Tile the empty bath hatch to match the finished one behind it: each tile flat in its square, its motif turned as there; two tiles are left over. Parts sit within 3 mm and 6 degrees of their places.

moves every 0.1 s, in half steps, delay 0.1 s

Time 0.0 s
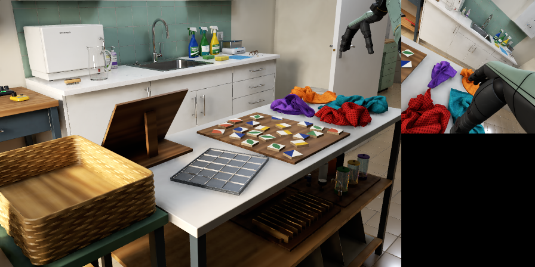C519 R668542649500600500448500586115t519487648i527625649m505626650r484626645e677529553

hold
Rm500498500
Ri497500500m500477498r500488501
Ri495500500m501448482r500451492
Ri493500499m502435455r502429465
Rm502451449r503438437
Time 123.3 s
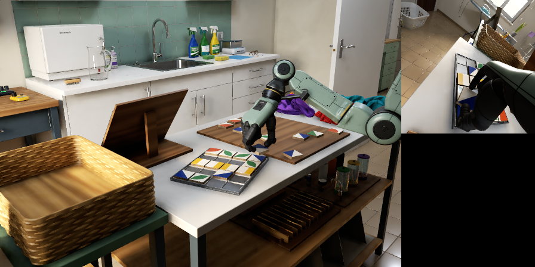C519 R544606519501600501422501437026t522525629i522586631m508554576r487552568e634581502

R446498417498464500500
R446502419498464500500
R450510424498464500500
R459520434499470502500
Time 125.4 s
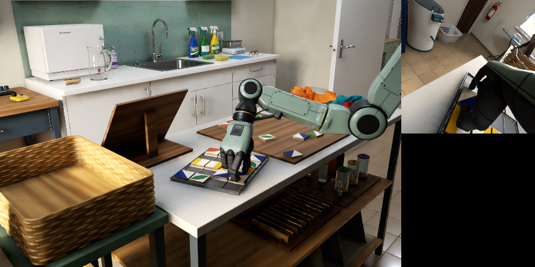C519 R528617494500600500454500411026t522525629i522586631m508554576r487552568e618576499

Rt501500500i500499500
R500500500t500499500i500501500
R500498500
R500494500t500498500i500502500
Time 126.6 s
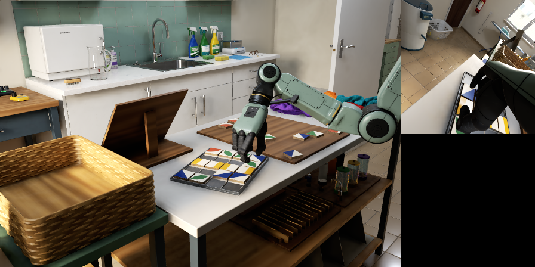C519 R540606504499600500439500420031t522522630i522591631m508552589r487548579e626579500

R576502563500530498500
R576502563500530498500
R576502563501530498500
R576500563501528498500
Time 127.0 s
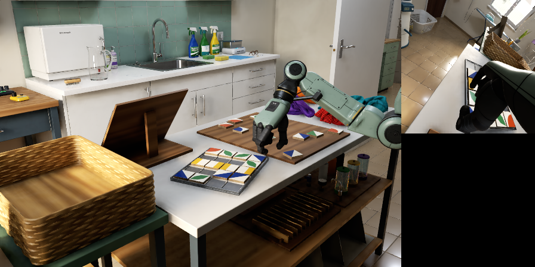C519 R557606518499600499423499437031t522522630i522591631m508552589r487549580e641583498

R575502561501528498500
R568508557501528498500
R560514551501524498500
R539522533501516498500
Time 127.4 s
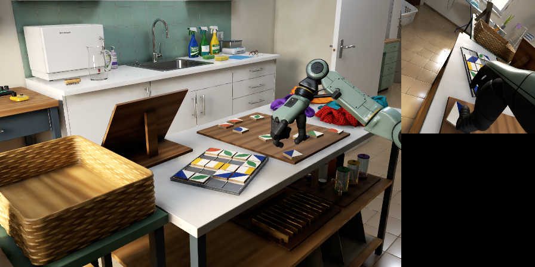C519 R573607531499600499411499454031t522522630i522591631m508552589r487549580e652585494

R518526516
R506518507
R502508501502500500500
hold
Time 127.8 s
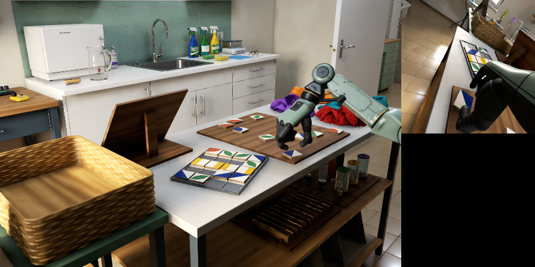C519 R577611534500600500409500459031t522522630i522591631m508552589r487549580e655585492

hold
R500508500
R498520500
R500522498
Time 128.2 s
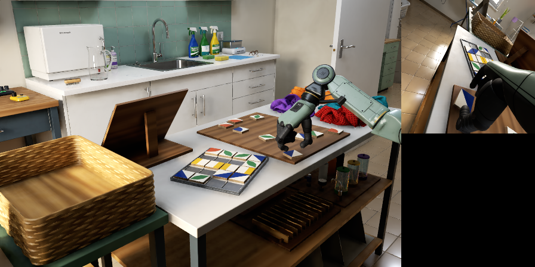C519 R577612534500600500409500459031t522522630i522591631m508552589r487549580e655585491

R500520498
R500516500500502500500
R500510500
R500504500
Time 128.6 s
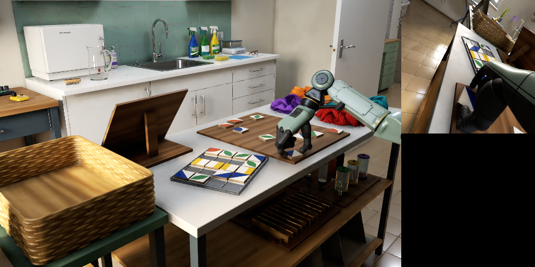C519 R577616534500600500409500460031t522522630i522591631m508552589r487549580e656585490

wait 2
Rt500502499i500498499
Rt501505498i501495499
hold
Ri500496500
